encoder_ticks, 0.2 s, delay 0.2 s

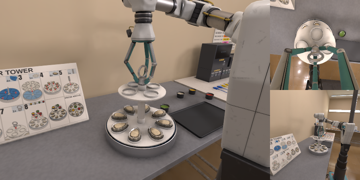R joints 108 34 -89 114 -74 95 26, 380 -46 1067, -1 -1 -100, -59 -81 2, 28, tips 0 -19 198, 19 11 199, -16 11 199. Torso joints 347. Base. Camera 14 366 1253, 65 -66 -38, -71 -71 1
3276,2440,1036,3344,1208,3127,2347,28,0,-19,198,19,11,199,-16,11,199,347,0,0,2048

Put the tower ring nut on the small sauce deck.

3276,2441,1035,3344,1207,3128,2348,35,0,-25,198,23,13,199,-21,13,199,347,0,0,2048
